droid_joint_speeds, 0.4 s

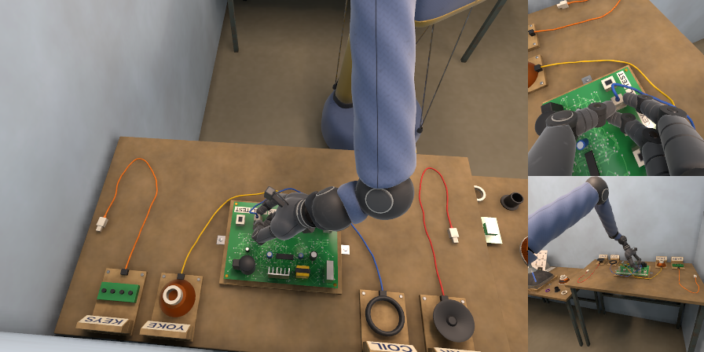R joints -42 131 -12 80 -68 25 -22, 507 -962 68, -44 -33 -83, -48 87 -10, 0, tips 0 -11 174, 15 19 179, -15 -4 173. Torso joints 606. Base. Camera 770 -1082 855, -42 21 -89, 48 88 -2

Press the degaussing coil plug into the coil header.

[0.00, 0.00, 0.00, 0.00, 0.00, 0.01, -0.01, 1.00, 0.000, -0.085, 0.049, 0.000, 0.091, 0.042, 0.000, 0.051, 0.029, 0.000, 0.000, 0.000, 0.000]
